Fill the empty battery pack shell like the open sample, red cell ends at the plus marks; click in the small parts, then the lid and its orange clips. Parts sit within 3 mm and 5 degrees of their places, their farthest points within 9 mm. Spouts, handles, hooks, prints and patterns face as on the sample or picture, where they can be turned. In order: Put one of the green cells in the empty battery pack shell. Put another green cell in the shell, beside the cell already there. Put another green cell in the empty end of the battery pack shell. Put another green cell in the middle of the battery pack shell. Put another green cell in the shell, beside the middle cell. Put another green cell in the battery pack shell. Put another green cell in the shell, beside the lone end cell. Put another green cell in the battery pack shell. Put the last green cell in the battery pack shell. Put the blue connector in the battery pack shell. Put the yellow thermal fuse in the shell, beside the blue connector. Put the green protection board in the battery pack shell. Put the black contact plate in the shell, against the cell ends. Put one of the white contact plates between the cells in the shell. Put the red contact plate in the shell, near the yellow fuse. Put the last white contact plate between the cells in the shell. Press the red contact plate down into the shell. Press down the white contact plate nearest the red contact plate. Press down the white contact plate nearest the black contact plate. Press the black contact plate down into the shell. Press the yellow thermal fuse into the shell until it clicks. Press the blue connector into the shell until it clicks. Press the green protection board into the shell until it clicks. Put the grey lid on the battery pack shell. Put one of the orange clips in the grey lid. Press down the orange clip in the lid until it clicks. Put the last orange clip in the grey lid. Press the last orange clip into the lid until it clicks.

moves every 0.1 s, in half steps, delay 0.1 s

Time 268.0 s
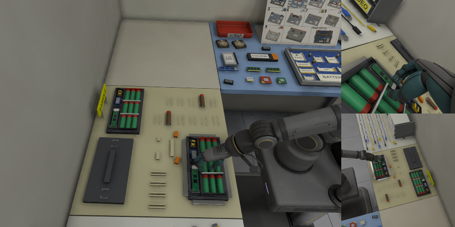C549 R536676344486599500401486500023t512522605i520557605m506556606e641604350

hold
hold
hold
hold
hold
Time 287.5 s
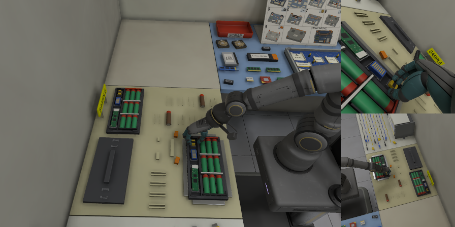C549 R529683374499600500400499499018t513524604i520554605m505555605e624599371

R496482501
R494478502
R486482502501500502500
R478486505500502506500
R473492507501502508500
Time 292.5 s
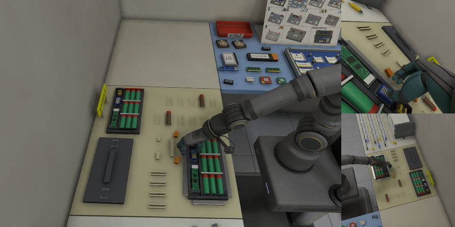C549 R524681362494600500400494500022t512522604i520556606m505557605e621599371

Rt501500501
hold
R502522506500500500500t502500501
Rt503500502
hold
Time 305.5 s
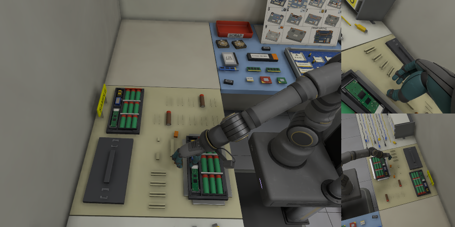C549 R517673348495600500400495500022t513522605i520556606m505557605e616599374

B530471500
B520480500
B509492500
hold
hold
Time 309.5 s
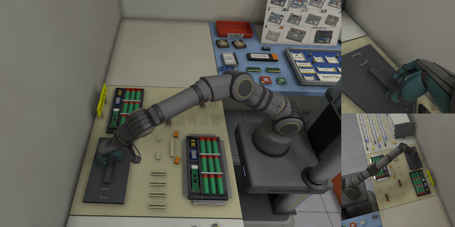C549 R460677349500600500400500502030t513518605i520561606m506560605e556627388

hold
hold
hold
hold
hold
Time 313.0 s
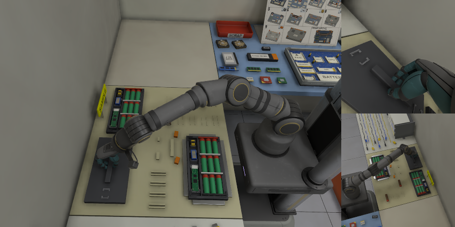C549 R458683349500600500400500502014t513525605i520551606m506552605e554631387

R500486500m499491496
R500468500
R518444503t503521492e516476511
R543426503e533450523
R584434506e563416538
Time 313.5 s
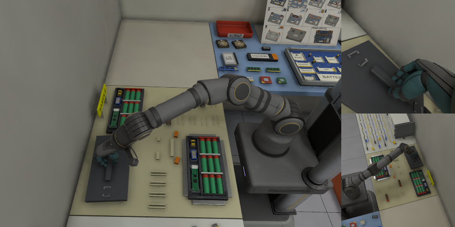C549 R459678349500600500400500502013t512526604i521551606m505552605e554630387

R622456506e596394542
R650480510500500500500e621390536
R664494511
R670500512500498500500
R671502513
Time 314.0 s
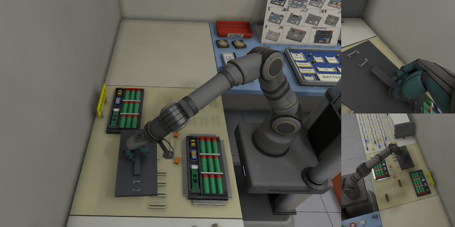C549 R485670350499600500400499502013t512526604i521551606m505552605e573610394

R671504513501498497500
R669508514
R658506513
R645502511
R614498509
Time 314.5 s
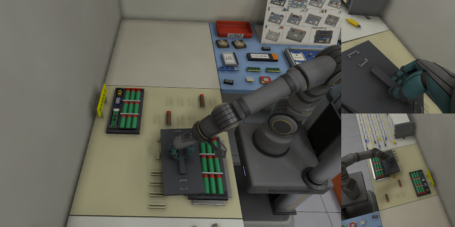C549 R519672352500600501400500501013t512526604i521551606m505552605e612599380

R584500506t504521492
R549502503
hold
hold
hold
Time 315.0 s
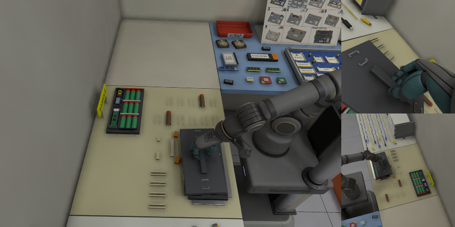C549 R533672353500600500400500501013t513526605i521551606m505552605e632604376

hold
hold
hold
hold
hold
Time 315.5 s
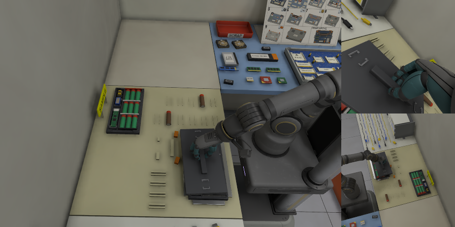C549 R533672353500600500400500501013t513526605i521551606m505552605e632604377

hold
R509506501500504500500
R520514502500506500500
R526522502500510500500
R526526502500510500500
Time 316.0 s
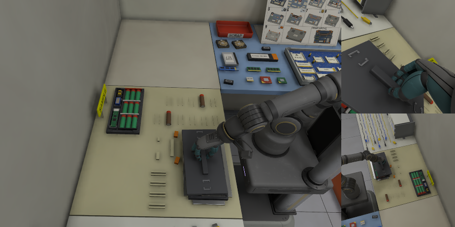C549 R535674353500600500400500503013t513526605i521551606m505552605e634605376

R520526502
R511524503t505522492i497486495
R503522501
R501518502
R498512501
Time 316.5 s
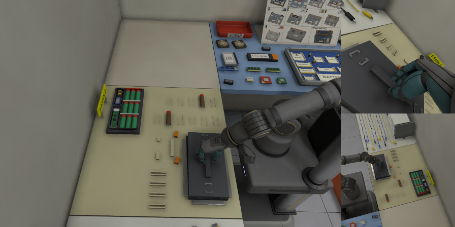C549 R538678353500600500400500507013t514526605i521551606m505552605e636606375

hold
hold
hold
hold
R499506503
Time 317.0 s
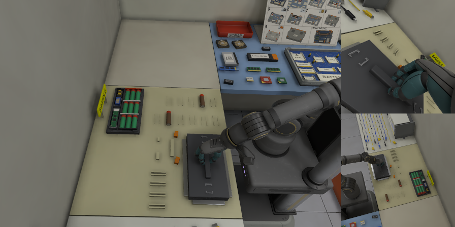C549 R538680353500600500400500506013t513526605i521550606m505552605e635606374

R499512503
R499518503
R499520503
R499520503499500498500
Rt502522492i497488496
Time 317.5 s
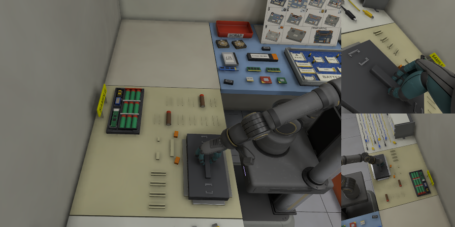C549 R538680353499600500400499506012t513526605i521550606m505551604e635606374

hold
hold
hold
hold
R501508502t502520493i497489496m500493497
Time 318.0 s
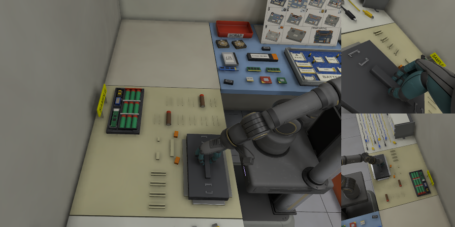C549 R538680353499600499400499506012t513526605i521550606m505551604e634605374

R501502502t501509498i499495499m500497499
R501500502t500499500i501500500m499500500
Ri500501500m500501500
Rt500498500i500501500m500501500
Rt500498500i499502500m500502500
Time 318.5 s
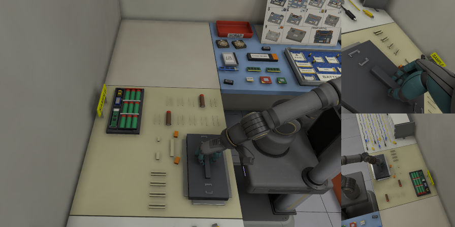C549 R538680353500600500400500506016t512524605i521552606m505553605e635606374

Rt500496500i500503500m500504500
Rt500495500i500510499m500508500
Ri499510498m500506500
Ri499510499m500503501
Rt501500500i499502500
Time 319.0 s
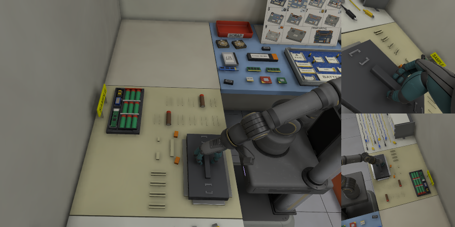C549 R538680353500600500400500506029t512519605i521561605m505560605e635606374

Ri500498501
R499492503t500502500i500496501m500497500
R499478503i500498500m500499500
R490462514500502500500t500510498i499497499m500495499
R474454536500504500500t500501500i500498500m500499500
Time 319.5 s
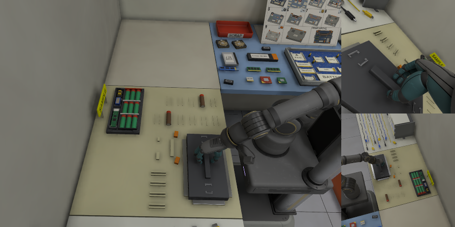C549 R538678353500600500400500506026t513521605i520560606m505559605e635606375

R452460566500506500500
R433474598500508500500
R420488617500508500500
R413496625500510500500
R419510619500510500500
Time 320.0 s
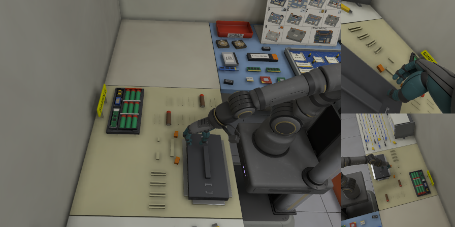C549 R527672368500600499401500511024t512522605i520558606m505557605e629603377

R431528603
R452540573502506499500
R473546540
R489536516501502502500
R497524505
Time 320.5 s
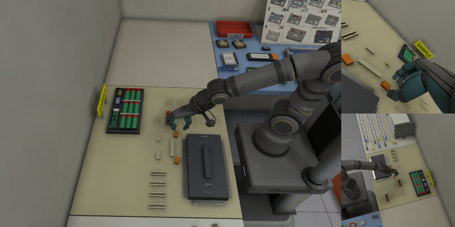C549 R516678385501600500401501515024t512522605i520558606m505557605e614599383

hold
R500504500500500500500
hold
hold
hold
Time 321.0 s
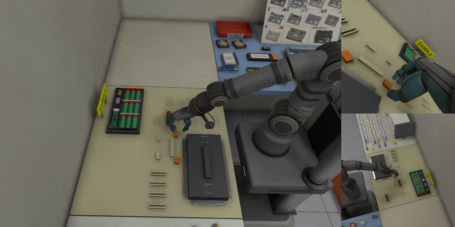C549 R516680385500600500401500516024t512522605i520558606m505557605e612599383

hold
hold
hold
hold
R489512499
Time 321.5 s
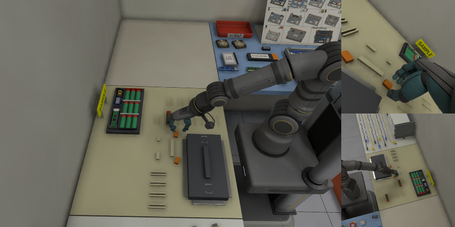C549 R516680385500600500401500516024t512522605i520558606m505557605e612599383

R481526500
R480536498
R487538500
R496526499
hold
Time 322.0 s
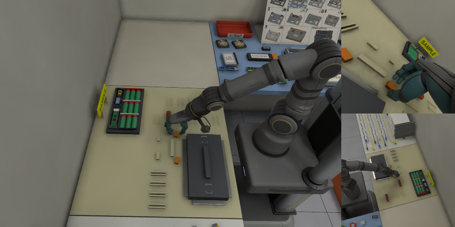C549 R513686385500600500401500516024t512522605i520558606m505557605e607599385

hold
hold
hold
hold
hold
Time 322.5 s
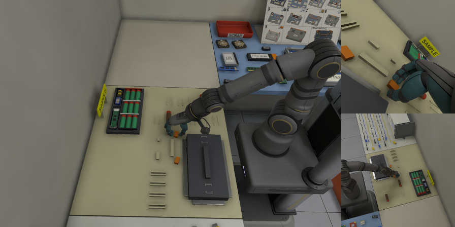C549 R513687385500600500401500516024t512522605i520558606m505557605e606599386

hold
hold
Rt500503500i500495500m500496500
Rt500505500i500494500m500495500
Rt500505500i500493500m500495500
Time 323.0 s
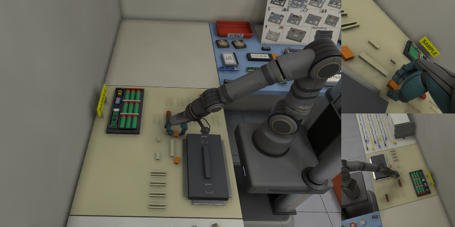C549 R513687385500600500401500516020t513523605i520556606m505556606e606599386

Rt500505500i500493500m500495500
Rt500505500i500493500m500495500
Rt500501500i500496500m500494500
Rt501504499i499497499m500499499
Rt501509497i499496498m500498498
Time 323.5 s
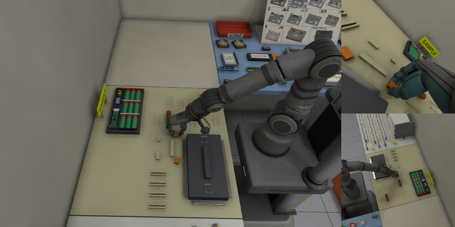C549 R513687385500600500401500516011t512525605i521549606m505550606e606599386

R499498503t501512496i499496498m500498498
R499482503i499494498m500496498
R500460500502498499500t501510497m500495498
R503428495502488499500
R508412485500472500500
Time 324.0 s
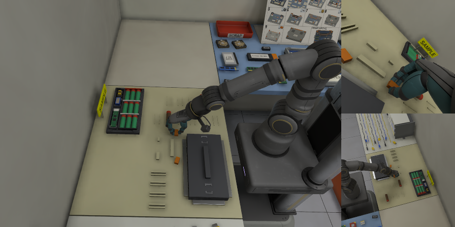C549 R513683385500600500401500515010t512528604i521549606m505551605e608599385

R514426466498442501500
R521456449498414501500
R524484439500396500500
R526496437500388500500
R527498436500386500500
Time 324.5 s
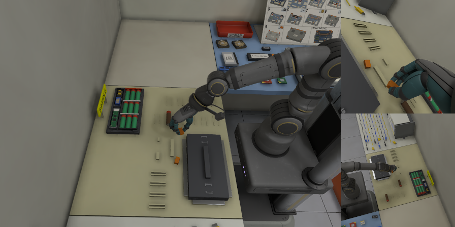C549 R517672377501600501405501468010t512528604i521549606m505550605e615599387

R527498434498384501500
R527500434498384501500
R527500436498384501500
R529500436498386501500
R529500436498386501500
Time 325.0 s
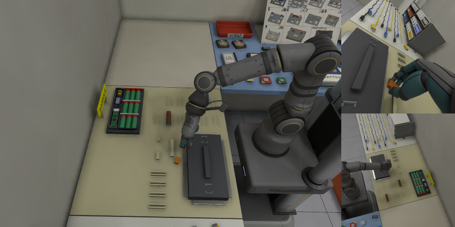C549 R523672363500600501459501409010t512528604i521549606m505550605e606599389

R529500436497386499500
R529500436499386498500
R528500438499388498500
R529500436500388500500
R529500436500388500500
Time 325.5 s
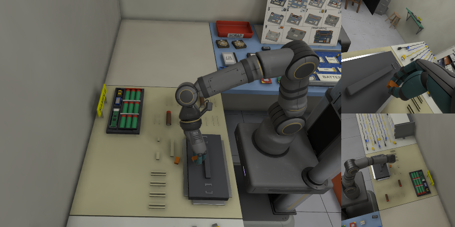C549 R529672350500600500537500407010t512528604i521549606m505550605e591601387

R529500436500386500500
R529500436499388498500
R528500438499390498500
R527500441499396498500t502509498
R523504448500408500500
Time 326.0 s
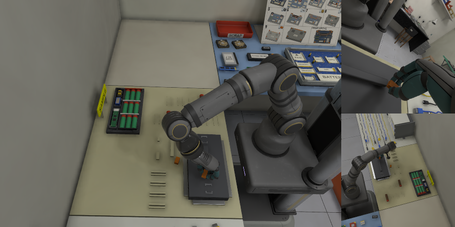C549 R535672336500600500592500462010t512527604i521549606m505550605e578608380

R517514463500434500500
R510522478498460501500
R505518490
R501510497500492500500
R500502500500498500500
